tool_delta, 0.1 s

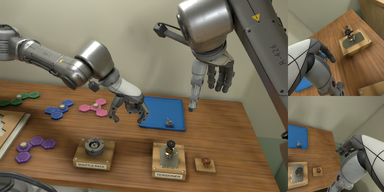R 163 337 542, 0 100 0, 64 0 77, 104, tips 9 -10 133, 25 112 135, 7 113 135, -11 113 131. L -12 539 681, -3 100 -2, -100 -3 -9, 36, tips 13 -15 126, 17 -87 128, 7 -47 80, -11 -43 71. Camera 639, 4 54 84, 100 -7 0

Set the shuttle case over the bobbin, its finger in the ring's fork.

R500500500 L487475500501499465499t500500500m501500500r500500499
